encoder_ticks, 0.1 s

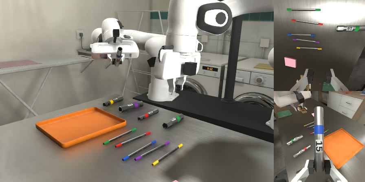R joints 95 -82 -88 139 -90 26 -173, 591 -222 1062, 54 67 -51, 78 -63 0, 21. L joints 154 -36 -120 94 -36 66 -50, 693 119 1036, 8 -1 -100, -100 2 -8, 24. Camera 1345 492 1244, -75 -60 -29, -63 78 1
3128,1112,1041,3635,1021,2346,85,21,3795,1639,679,3114,1640,2796,1481,24

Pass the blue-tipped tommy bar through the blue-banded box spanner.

3127,1111,1041,3635,1022,2345,83,1,3809,1604,681,3096,1603,2794,1632,24
